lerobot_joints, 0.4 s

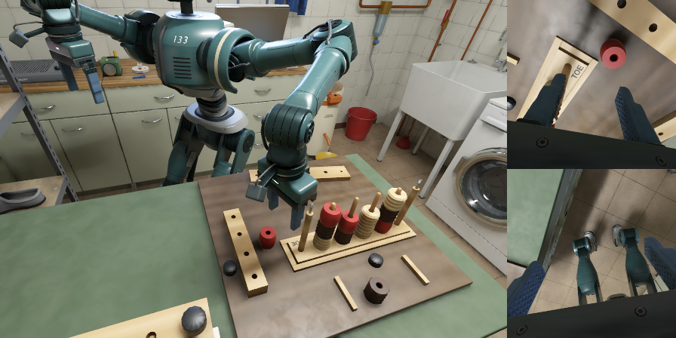R joints 115 10 -89 85 -66 97 -103, 416 21 268, 0 0 -100, 0 -100 0, 110. L joints -9 111 -6 85 -70 83 -24, 354 582 141, -11 3 -99, -30 -96 0, 56. Torso joints 378. Base. Camera 706 734 544, -66 -44 -61, -58 81 4
{"right_j1.pos": 114.9, "right_j2.pos": 10.1, "right_j3.pos": -89.4, "right_j4.pos": 85.2, "right_j5.pos": -65.9, "right_j6.pos": 96.7, "right_j7.pos": -103.3, "right_grip.pos": 100, "left_j1.pos": -8.9, "left_j2.pos": 110.7, "left_j3.pos": -6.3, "left_j4.pos": 84.8, "left_j5.pos": -70.1, "left_j6.pos": 83.0, "left_j7.pos": -24.1, "left_grip.pos": 51, "t1.pos": 378.1, "forward.pos": 0.0, "left.pos": 0.0, "turn_left.pos": 0.0}

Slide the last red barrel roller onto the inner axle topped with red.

{"right_j1.pos": 114.9, "right_j2.pos": 10.1, "right_j3.pos": -89.4, "right_j4.pos": 85.3, "right_j5.pos": -65.9, "right_j6.pos": 96.7, "right_j7.pos": -103.3, "right_grip.pos": 100, "left_j1.pos": 3.0, "left_j2.pos": 106.5, "left_j3.pos": -19.8, "left_j4.pos": 95.0, "left_j5.pos": -74.3, "left_j6.pos": 72.8, "left_j7.pos": -21.8, "left_grip.pos": 51, "t1.pos": 378.2, "forward.pos": 0.0, "left.pos": 0.0, "turn_left.pos": 0.0}
